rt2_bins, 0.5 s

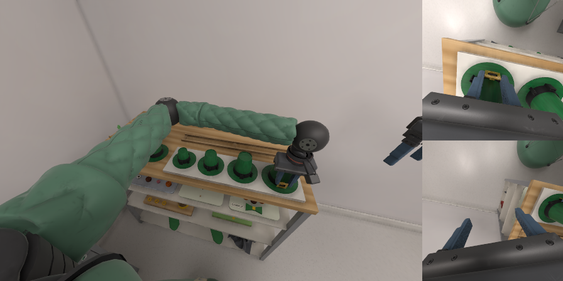R 551 -455 216, 0 0 -100, -42 91 0, 89. L 499 -168 69, -2 0 -100, 2 100 0, 33. Base. Head 14 39. Camera 143 15 517, 74 19 -64, 25 -97 -1

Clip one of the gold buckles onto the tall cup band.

0 128 128 128 128 128 128 48 128 128 123 128 128 128 186 128 128 128 128 128
